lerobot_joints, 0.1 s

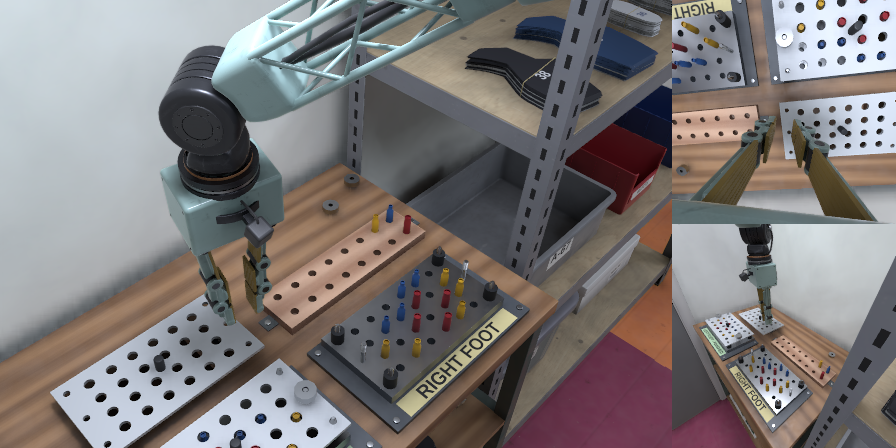R joints -46 62 62 -5 55 51, 754 706 959, 6 -4 -100, 4 100 -4, 30. Torso joints 238. Base. Camera 153 950 1688, 61 -41 -68, -54 -84 1
{"j1.pos": -45.7, "j2.pos": 62.4, "j3.pos": 62.4, "j4.pos": -5.1, "j5.pos": 54.7, "j6.pos": 50.9, "grip.pos": 17, "t1.pos": 238.5, "forward.pos": 0.0, "left.pos": 0.0, "turn_left.pos": 0.0}

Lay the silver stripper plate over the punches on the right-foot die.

{"j1.pos": -46.8, "j2.pos": 66.5, "j3.pos": 52.5, "j4.pos": -2.7, "j5.pos": 59.8, "j6.pos": 44.8, "grip.pos": 17, "t1.pos": 238.4, "forward.pos": -0.1, "left.pos": 0.0, "turn_left.pos": 0.0}
